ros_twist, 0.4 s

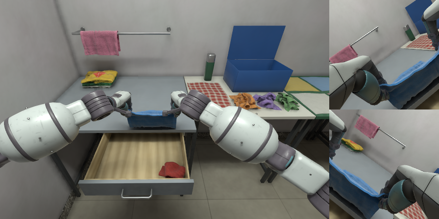R 864 -55 906, 37 5 -93, 92 13 37, 0, tips 21 45 154, 32 62 155, 6 60 154. L 865 177 905, 37 -4 -93, -92 13 -37, 0, tips 20 -43 154, 29 -61 154, 6 -60 154. Base. Head 0 36. Camera 236 0 1368, 81 0 -58, 0 -100 0

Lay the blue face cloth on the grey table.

right_twist: {linear: {x: -0.054, y: -0.001, z: -0.054}, angular: {x: -0.01, y: 0.10, z: 0.00}}
right_gripper: {position: 0.000}
right_thumb: {thumb_x: 0.000, thumb_y: 0.000, thumb_z: 0.000}
right_index: {index_x: 0.000, index_y: 0.000, index_z: 0.000}
right_middle: {middle_x: 0.000, middle_y: 0.000, middle_z: 0.000}
left_twist: {linear: {x: -0.053, y: -0.002, z: -0.055}, angular: {x: -0.01, y: 0.06, z: 0.00}}
left_gripper: {position: 0.000}
left_thumb: {thumb_x: 0.000, thumb_y: 0.000, thumb_z: 0.000}
left_index: {index_x: 0.000, index_y: 0.000, index_z: 0.000}
left_middle: {middle_x: 0.000, middle_y: 0.000, middle_z: 0.000}
cmd_vel: {linear: {x: 0.000, y: 0.000}, angular: {z: 0.000}}
head: {pan: 0.00, tilt: 0.00}
